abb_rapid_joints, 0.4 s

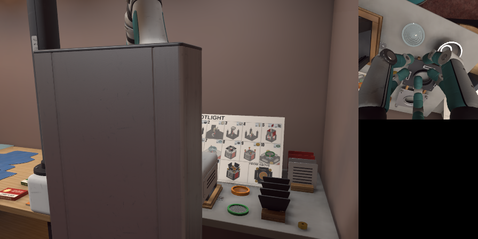R joints -38 20 122 -1 38 -19, 407 265 939, 0 -1 -100, 54 84 -1, 36, tips 0 -26 146, 25 -8 147, 15 21 146, -16 21 147, -25 -8 147. Torso joints 703. Base. Camera -491 -257 1262, 92 35 -17, 36 -93 -1
MoveAbsJ [-37.6,20.2,122.1,-0.9,37.9,-18.8], vmax, fine, tool0;
g_MoveTo 36.2;
Set_thumb [0.0,-25.8,146.3];
Set_index [24.8,-7.8,146.6];
Set_middle [15.1,21.3,146.4];
Set_ring [-15.7,21.1,146.5];
Set_little [-24.9,-8.1,146.7];
Set_torso [703.0];
Set_base [0.0,0.0,0.0];

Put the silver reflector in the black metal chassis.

MoveAbsJ [-46.2,31.4,114.6,0.4,33.9,-19.2], vmax, fine, tool0;
Set_thumb [0.0,-25.9,146.3];
Set_index [25.5,-8.2,145.9];
Set_middle [15.0,21.3,146.3];
Set_ring [-15.7,21.2,146.5];
Set_little [-25.4,-7.8,146.9];
Set_base [0.1,0.1,0.0];
